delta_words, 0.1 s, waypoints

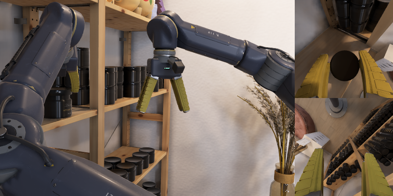R 49 147 874, 0 100 0, -97 0 -25, 104. L -260 79 863, -28 64 72, 93 0 36, 82. Camera 1559, 0 12 99, 100 -2 0

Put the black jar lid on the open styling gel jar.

R right 1 tipaway 0 close 1 L down 9 near 1 tipaway 0 close 17
